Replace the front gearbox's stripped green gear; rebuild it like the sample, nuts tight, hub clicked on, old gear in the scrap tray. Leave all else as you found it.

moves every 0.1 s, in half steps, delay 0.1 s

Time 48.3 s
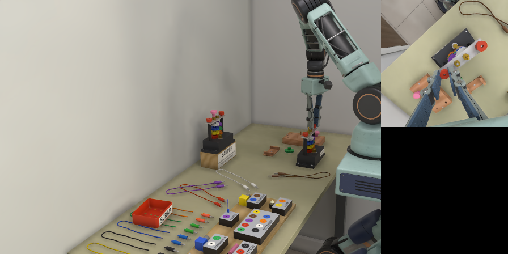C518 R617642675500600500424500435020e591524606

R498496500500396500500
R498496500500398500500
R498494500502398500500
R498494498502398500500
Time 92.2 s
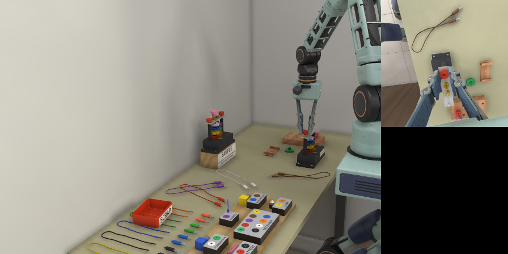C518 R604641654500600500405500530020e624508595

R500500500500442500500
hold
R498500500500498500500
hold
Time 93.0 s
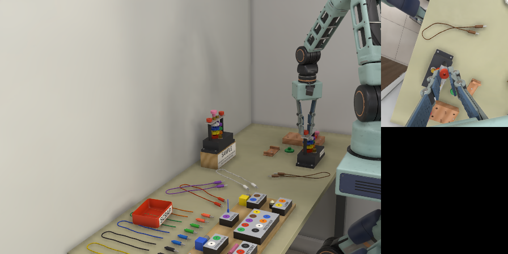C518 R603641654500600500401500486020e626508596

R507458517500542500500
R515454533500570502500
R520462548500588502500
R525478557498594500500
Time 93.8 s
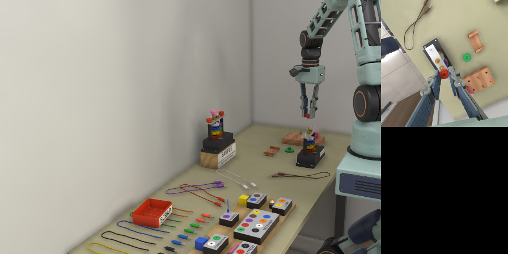C518 R610629670500600499437501578020e624510599

R520516550500594500500
R520518550500594500500
R520522548502594500500
R519526544502594500500
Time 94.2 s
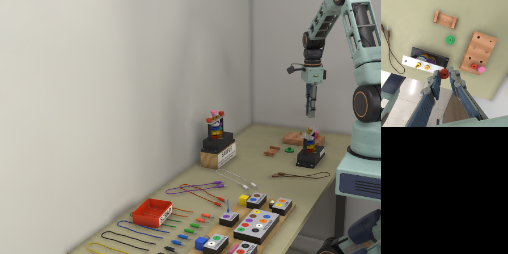C518 R615632682500600499506501600020e621516608

R519532542500596500500
R515534541500594500500
R516538539500594500500
R514544535502596500500
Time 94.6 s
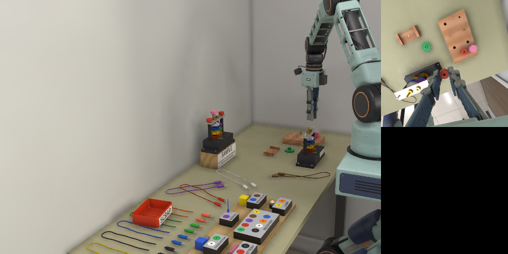C518 R619639691500600499570501572020e617523616

R513550531502594500500
R512556526500596500500
R509562522500594500500
R505564517502590500500
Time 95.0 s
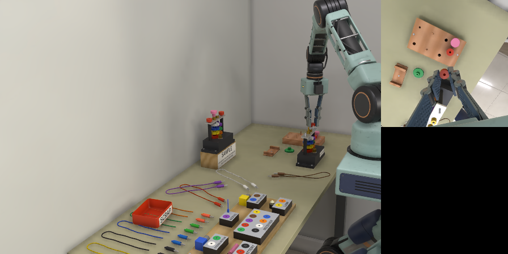C518 R622650698500600499600500507020e612533625

R504558511502574498500
R503550507500556500500
R502536502500530500500
R500522500
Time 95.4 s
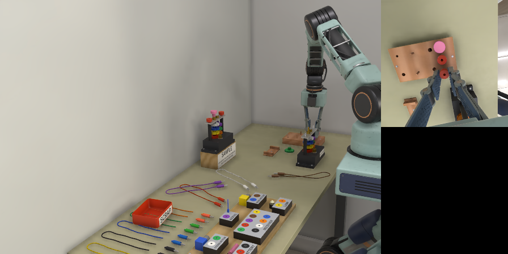C518 R623663701500600500588500452020e607542631

R498510498
hold
R500504500500500500500
hold
R500500500
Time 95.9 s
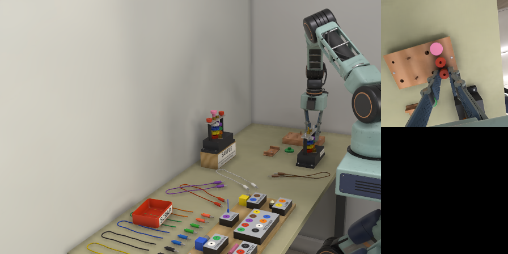C518 R623665701500600500585500448020e607543631

hold
hold
hold
R500500500500500500510
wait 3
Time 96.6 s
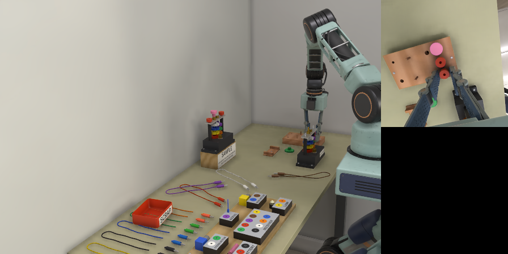C518 R623665701500600500585500448031e607543631

hold
R500488500
R498472498500500500508
R499444496
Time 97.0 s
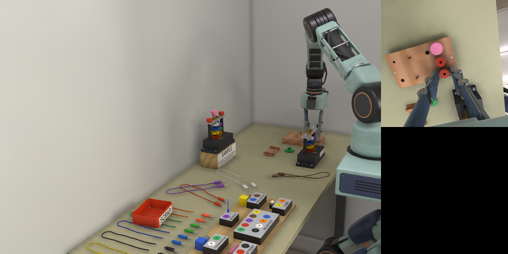C518 R623663701500600500585500448031e607543631

R498420489
R491404478
R486406461
R479420442
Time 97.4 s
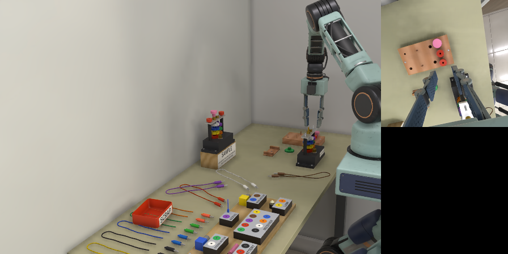C518 R622646697500600501585500448039e607533624

R474436425
R468462414
R467484407
R466506409
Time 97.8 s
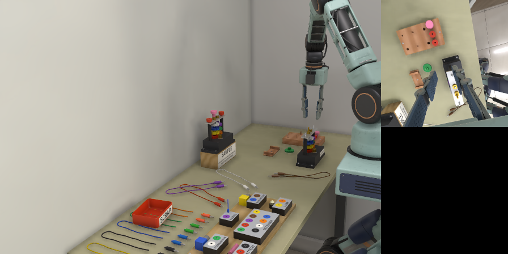C518 R616634680500600501585500448039e605519607

R471522418
R481534446
R490540474
R497540491
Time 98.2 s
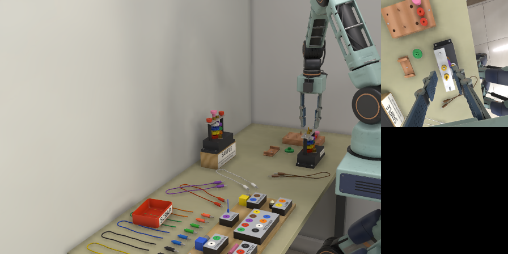C518 R611639665500600501586500448039e605513597

R500536498
R500522500
hold
hold
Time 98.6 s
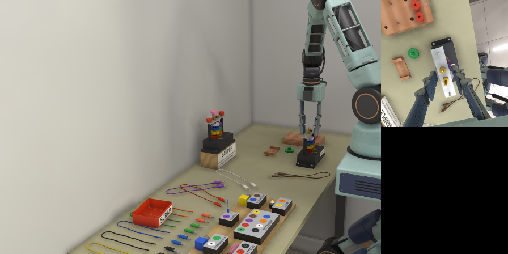C518 R610645665500600500586500448039e603515601

R500500502500500500478
R500500502
hold
hold
hold
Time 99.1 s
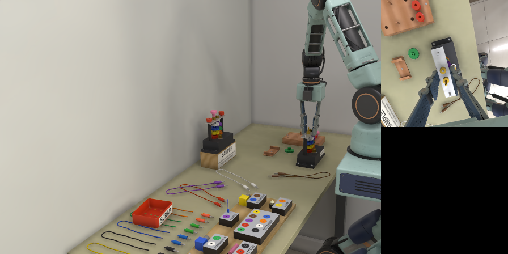C518 R610645665500600500586500448027e603515601

hold
hold
hold
R500486500
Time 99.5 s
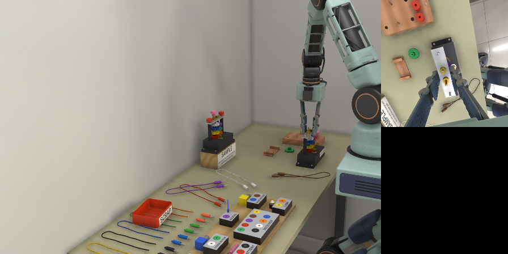C518 R610645665500600500586500448026e603515601

R500470500
R500452500
R498446502
R489454506
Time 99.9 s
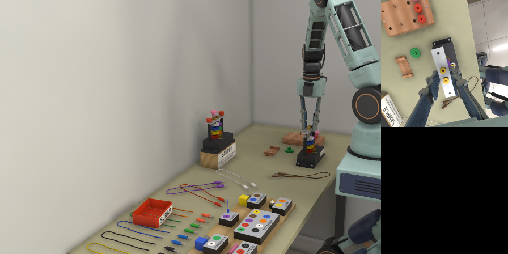C518 R610640665500600500585500448026e604513597

R479470515
R463492526
R449512536
R440532545
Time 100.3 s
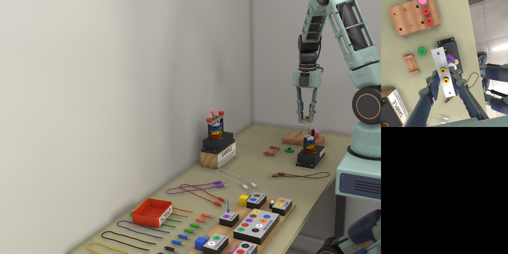C518 R606633668500600500585500448026e604512596

R437546548
R435556548
R438564546502500502500
R442570543
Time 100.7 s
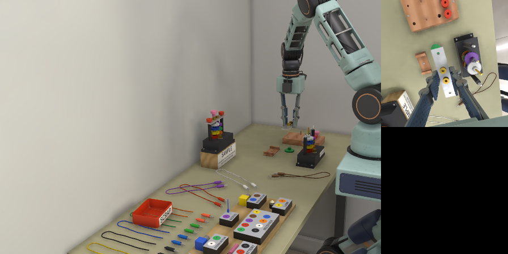C518 R592642678501600499585499448026e595522606

R451572538
R456576531
R467572525
R481558515
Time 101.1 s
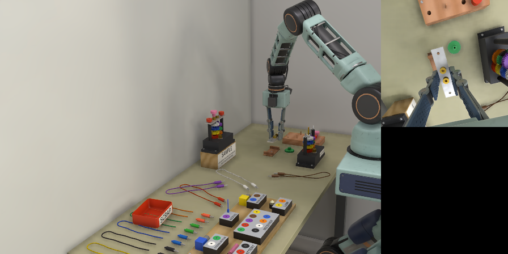C518 R581658686501600499586499448026e587536616

R493544507
R498530502
R500520500
hold
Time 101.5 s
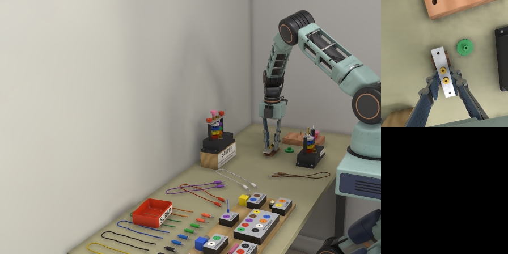C518 R578669689500600500586500448026e585543621

hold
hold
R500504500500500500513
hold
hold
